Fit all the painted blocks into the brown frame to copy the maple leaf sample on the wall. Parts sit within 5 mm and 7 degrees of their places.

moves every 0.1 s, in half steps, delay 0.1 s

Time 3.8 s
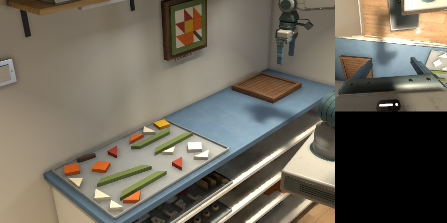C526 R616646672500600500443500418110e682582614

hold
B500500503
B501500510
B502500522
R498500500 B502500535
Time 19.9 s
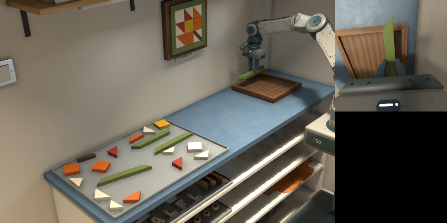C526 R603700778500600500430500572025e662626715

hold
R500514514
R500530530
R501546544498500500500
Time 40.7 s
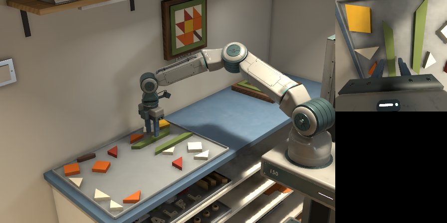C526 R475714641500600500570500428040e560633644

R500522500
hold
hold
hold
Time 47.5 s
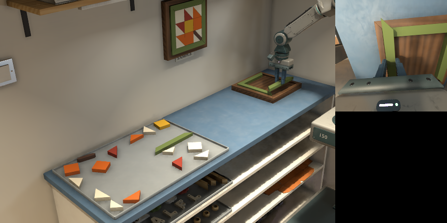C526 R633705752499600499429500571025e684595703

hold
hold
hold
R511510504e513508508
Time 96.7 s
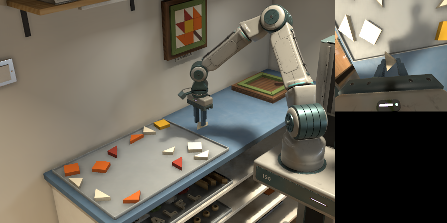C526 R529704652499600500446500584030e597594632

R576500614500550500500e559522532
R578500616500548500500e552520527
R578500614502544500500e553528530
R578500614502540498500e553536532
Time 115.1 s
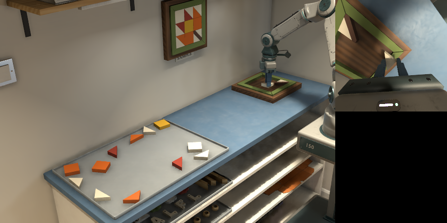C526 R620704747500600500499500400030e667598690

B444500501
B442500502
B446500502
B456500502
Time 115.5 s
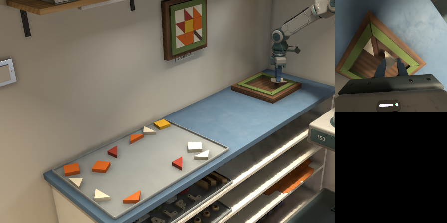C526 R634704762500600500500500400030e684598706

B471500501
hold
hold
hold
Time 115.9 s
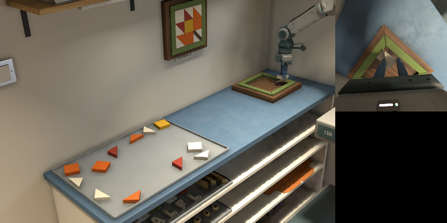C526 R639704766500600500500500400030e689598711

hold
hold
hold
R500502498
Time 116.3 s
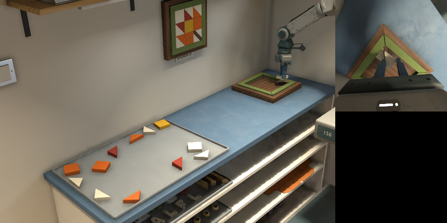C526 R639704766500600500500500400030e689598711

R499512492e507506505
R496522486500502500500e514512510
R496524488e514514512
R497516492500502502500e511510508
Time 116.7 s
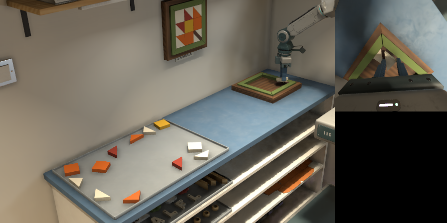C526 R639708764500600500499500400030e690600713

R499510494e507504505
Re504502501
hold
hold
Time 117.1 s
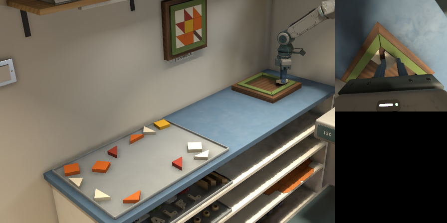C526 R639709764499600500499500400030e692601713

R498500502502500500500
R496502501e505506505
R498508500e510512511
R502514500e512514512
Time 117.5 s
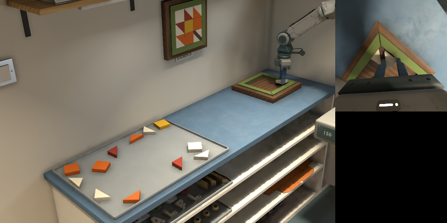C526 R638710764500600501499501400030e692602714

R505516503e508512511
R509514503e505510507
R509508503
hold
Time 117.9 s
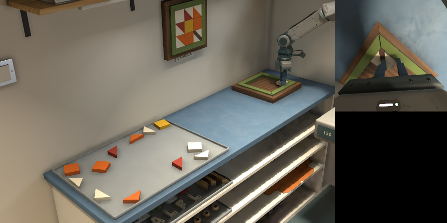C526 R639712764499600501499501400030e694604716

R500500500
hold
R500500500500500498522
hold
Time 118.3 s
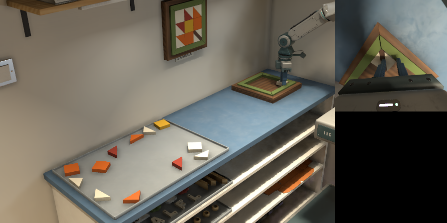C526 R639712764500600501499501400050e694604716

R500500500500500500500
hold
R500496500
R498484498e495488491
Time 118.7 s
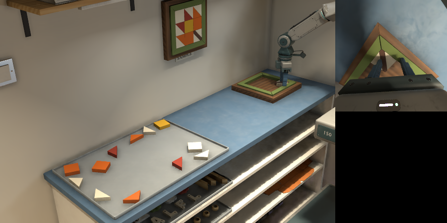C526 R640712764500600501499501400052e694604716

R495470495
R470464478500502500500e501486490
R443470456500504500500e497496496
R416482436500508500500e480504503
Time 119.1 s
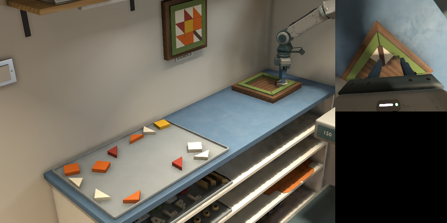C526 R634706760500600501497501400052e693601713

R400494424500512500500e454500501
R391500419500518500500
R391504417500520500500e427502499
R391504417500522500500e430510502
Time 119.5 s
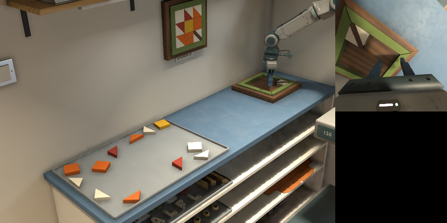C526 R610706742500600501484501401052e681601713

R393504419500524500500e425512499
R391502417500526500500e415508488
R391502417500526500500e413510485
R393502417500528500500e418524492
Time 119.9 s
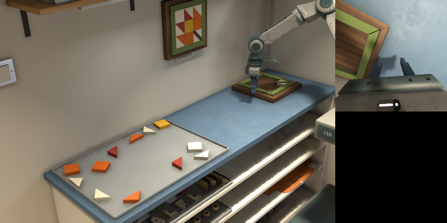C526 R590706727501600501469501405052e665603712

R393502419500528500500
R391504419500528500500
R391502417500528500500e410532479
R391504417500528502500e412542481
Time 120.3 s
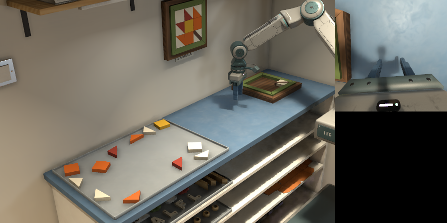C526 R568707710501600501450501413052e647609708

R393504419500526502500
R391504417500524502500
R391502417500524500500e409554459
R391502419500522500500e410560453
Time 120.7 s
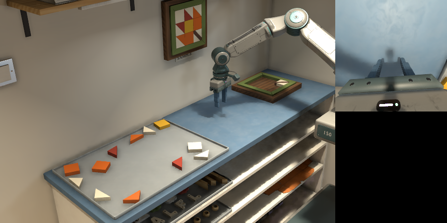C526 R543707691501600500434501425052e628619701

R395504421500520500500
R404504425500516502500
R418504437500512502500
R439502457500508502500
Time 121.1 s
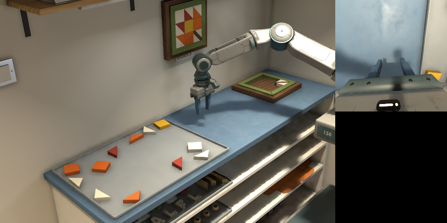C526 R525708677501600500426501432052e611630688

R459502470
R480500485500502502500
hold
hold
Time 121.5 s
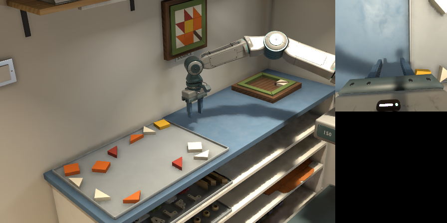C526 R521708674500600500425500433052e607634683

hold
B502500500
B506500500
B514500500
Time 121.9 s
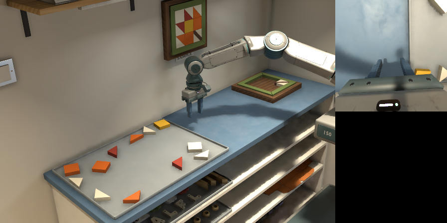C526 R520708674500600500425500433052e606634683

R500500498 B522500500
B530500500
B536500500
B543500500
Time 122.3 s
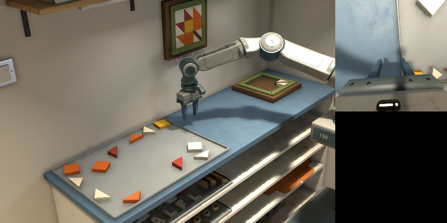C526 R512708666500600500425500433052e598634675

B549500500
B555500500
B561500500
B565500499
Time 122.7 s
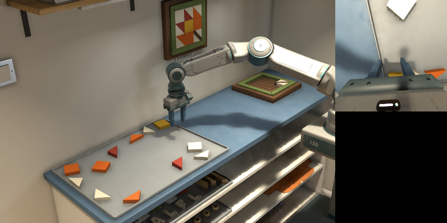C526 R494708649500600500425500433052e583634660

B569500499
B572500499
B575500500
B576500500
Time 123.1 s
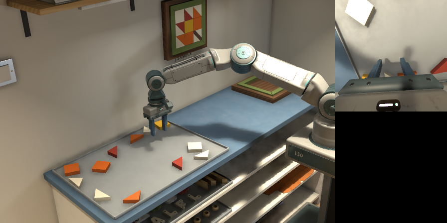C526 R476708631500600500425500433052e562634640

B577500500
B577500500
B577500500
B575500500
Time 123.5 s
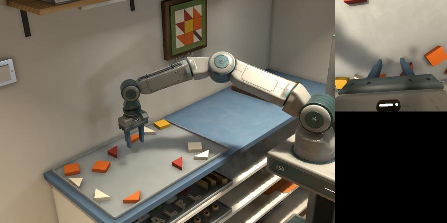C526 R453708609500600500425500433052e539634618

B573500499
B569500499
B566500500
B561500500
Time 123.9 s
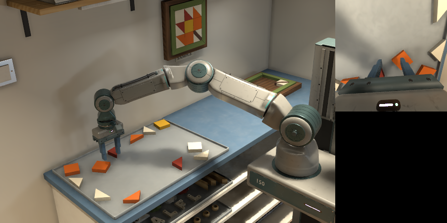C526 R432708589500600500425500434052e519634598

B557500500
B551500500
B545500500
B538500500
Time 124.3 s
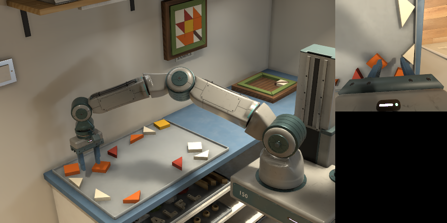C526 R416708573500600500425500433052e503634583

B531500500
B523500500
B516500500
B508500500
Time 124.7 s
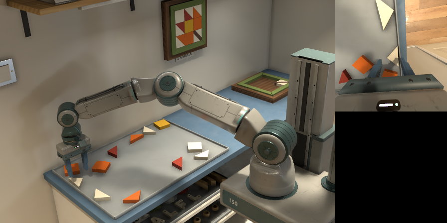C526 R409708567500600500425500434052e496634576

hold
hold
hold
hold
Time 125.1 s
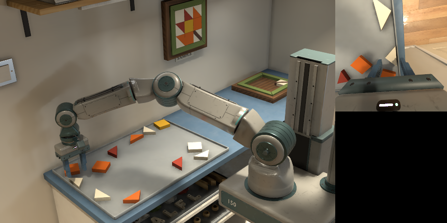C526 R409708567500600500425500434052e495634576

R500512502
R503524506
R503538506
R502540502
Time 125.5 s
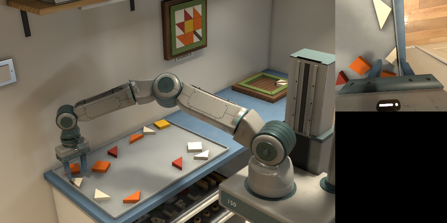C526 R410713568500600500425500434052e495636577

R500532500
R500518500
hold
hold
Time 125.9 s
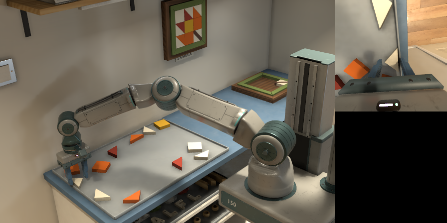C526 R409717568500600500425500434052e494638577

hold
R500500500500500500482
hold
hold
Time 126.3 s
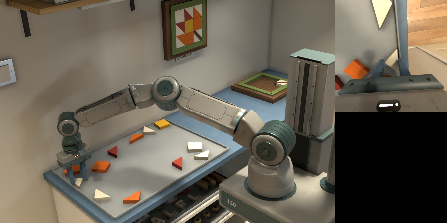C526 R409717568500600500425500434038e494638577

hold
R500498498500500500496
R500484498
R502466502
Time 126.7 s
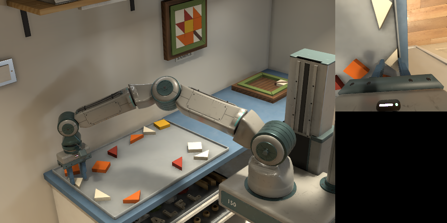C526 R409716568500600500425500434038e495637577

R515446518500498500500
R532440540500496500500
R557454570500492500500
R576476592500488500500
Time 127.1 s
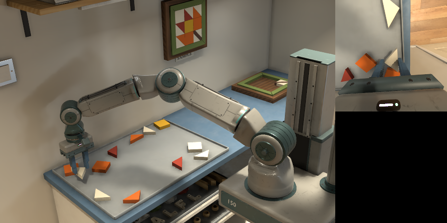C526 R418705578500600500428500430038e501629583

R589492606500486500500
R589496606500482500500
R589498606500480498500
R589500606498478498500
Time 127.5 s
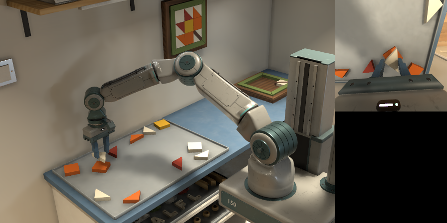C526 R433705597500600500436500423038e518622598

R591500606498478500500
R589500606500476500500e580486547
R589500606500476500500
R586500604500476498500
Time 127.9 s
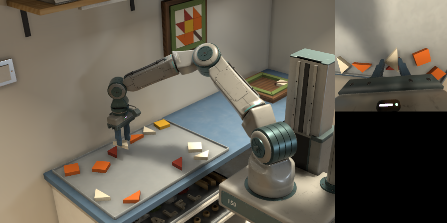C526 R454705621500600500452499412038e535620608

R589500606500476500500
R588500604500474500500
R589502606500474500500
R589500606500474500500
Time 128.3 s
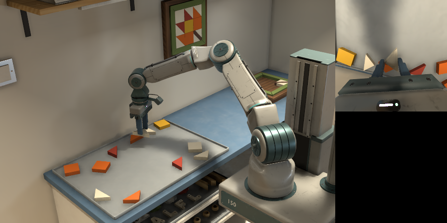C526 R470705640500600500466499406038e550621616

R589500606502476500500
R589500606502478500500
R587500606500478500500
R587500606500478500500
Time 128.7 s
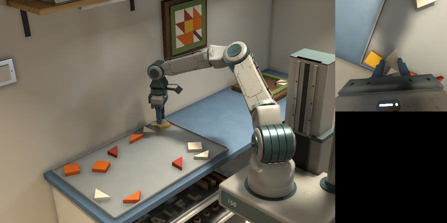C526 R490705665499600500485499401038e563626621

R588500604500480500500
R586500602502482500500
R579500593502486500500
R567502581502488500500
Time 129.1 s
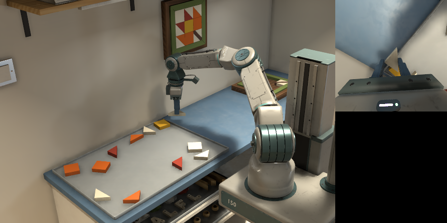C526 R505705683499600500495500400038e570632624

R549500559500492498500
R532500540
R515500520
hold
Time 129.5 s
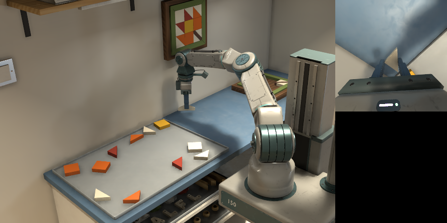C526 R513705692500600500499500400038e569637626

hold
hold
hold
B496500500
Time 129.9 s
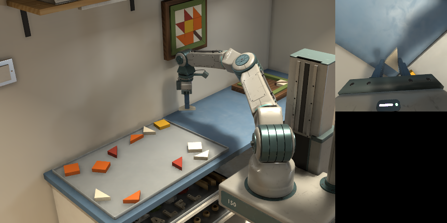C526 R513705692500600500499500400038e569637626

B490500500
B482500500
B474500500
B466500500
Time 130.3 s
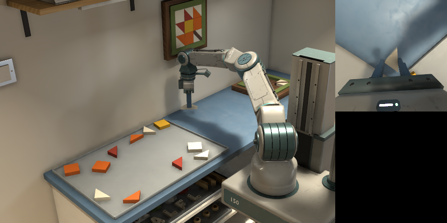C526 R517705696500600500499500400038e574637630

B459500500
B452500500
B446500500
B441500500
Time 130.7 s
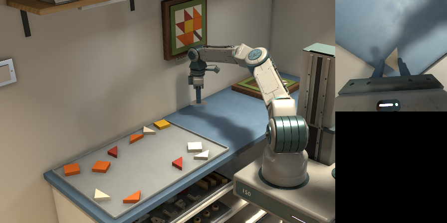C526 R533705712500600500499500400038e587637643

B436500500
B432500501
B429500501
B426500501
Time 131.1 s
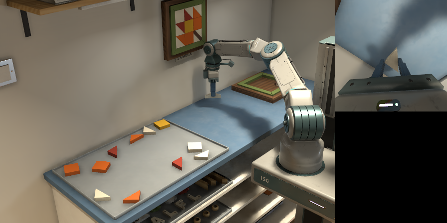C526 R550705728500600500499500400038e607637662

B424500500
B423500500
B423500500
B424500501
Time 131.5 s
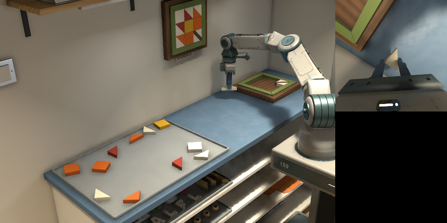C526 R575705753500600500499500400038e629637684

B425500501
B428500501
B431500501
B435500500
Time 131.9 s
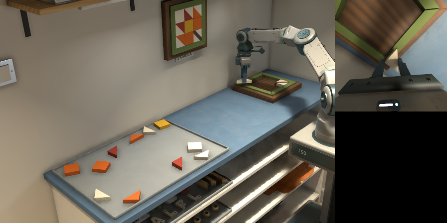C526 R596705773500600500499500400038e651637704

B439500500
B444500500
B450500501
B457500500
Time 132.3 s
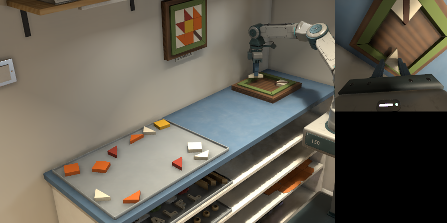C526 R612705788500600500499500400038e667637720

B464500500
B472500500
B479500500
B487500500
